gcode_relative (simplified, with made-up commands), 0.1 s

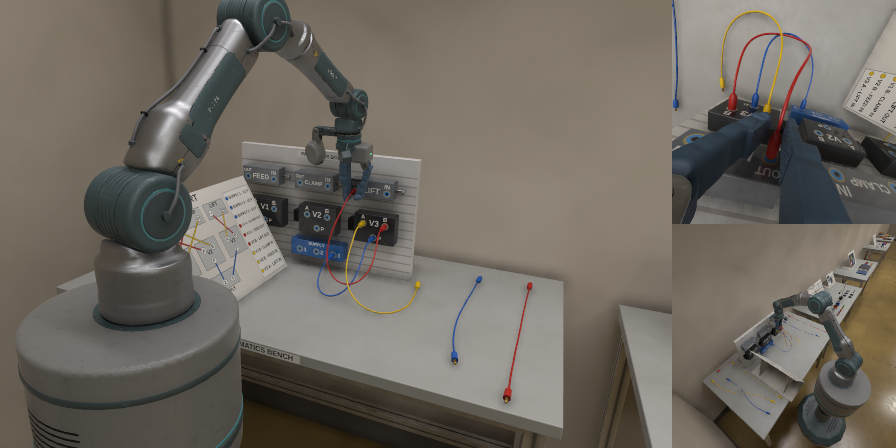R 674 -72 247, 11 1 -99, -6 100 0, 18. Base. Camera -507 -625 593, 85 43 -31, 46 -89 3

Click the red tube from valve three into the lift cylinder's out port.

G91 G1 X-0.4 Y0.5 Z0.2 A0.0 B-0.4 C0.0 S0.0
